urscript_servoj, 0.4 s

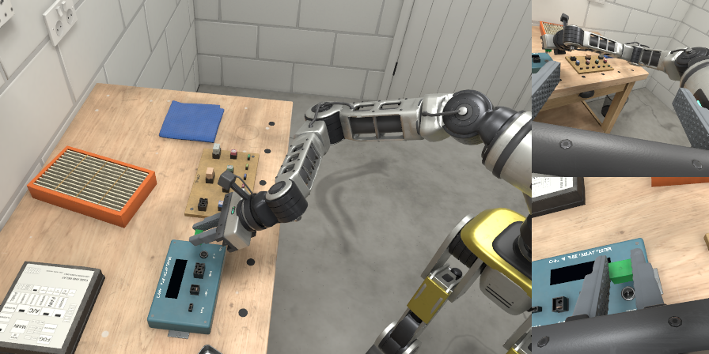R joints 40 58 -41 105 -164 87 77, 534 -442 982, 57 -57 -60, -71 -71 0, 21. L joints 31 33 7 141 -66 72 -3, 273 85 1236, 4 -100 -7, -99 -5 13, 110. Torso joints 436. Camera 802 54 1714, -46 -53 -71, -78 63 4
servoj([0.6947, 1.0197, -0.7207, 1.8303, -2.8703, 1.5098, 1.3360]) # right
rq_move(206) # right
servoj([0.5457, 0.5810, 0.1205, 2.4571, -1.1501, 1.2629, -0.0476]) # left
rq_move(0) # left
set_torso([0.436])

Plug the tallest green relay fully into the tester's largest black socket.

servoj([0.8864, 0.9281, -0.9611, 1.7346, -2.8644, 1.5306, 1.4285]) # right
rq_move(255) # right
servoj([0.5375, 0.5786, 0.1222, 2.4586, -1.1504, 1.2645, -0.0535]) # left
set_torso([0.437])
